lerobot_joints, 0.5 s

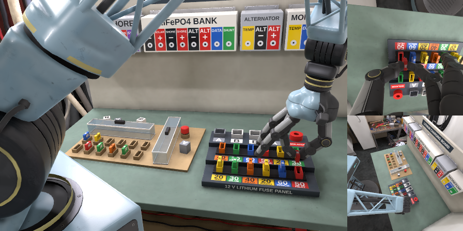R joints 38 43 32 105 -23 45 -116, 677 -128 102, -7 11 -99, -51 85 13, 1, tips 0 -13 174, 30 99 175, 0 12 177, -30 94 176. Torso joints 495. Camera -12 -388 527, 63 66 -41, 70 -71 -6
{"j1.pos": 38.1, "j2.pos": 43.2, "j3.pos": 32.3, "j4.pos": 104.6, "j5.pos": -23.0, "j6.pos": 44.8, "j7.pos": -116.0, "grip.pos": 1, "thumb_x.pos": 0.0, "thumb_y.pos": -12.8, "thumb_z.pos": 174.1, "index_x.pos": 30.3, "index_y.pos": 98.6, "index_z.pos": 175.3, "middle_x.pos": 0.0, "middle_y.pos": 11.8, "middle_z.pos": 176.8, "ring_x.pos": -30.3, "ring_y.pos": 94.5, "ring_z.pos": 176.1, "t1.pos": 495.4}

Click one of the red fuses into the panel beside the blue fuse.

{"j1.pos": 37.6, "j2.pos": 45.3, "j3.pos": 31.2, "j4.pos": 103.6, "j5.pos": -24.0, "j6.pos": 43.7, "j7.pos": -116.0, "grip.pos": 0, "thumb_x.pos": 0.0, "thumb_y.pos": 19.6, "thumb_z.pos": 154.7, "index_x.pos": 30.3, "index_y.pos": 98.5, "index_z.pos": 175.3, "middle_x.pos": 0.0, "middle_y.pos": -39.1, "middle_z.pos": 138.8, "ring_x.pos": -30.3, "ring_y.pos": 94.4, "ring_z.pos": 176.1, "t1.pos": 495.4}
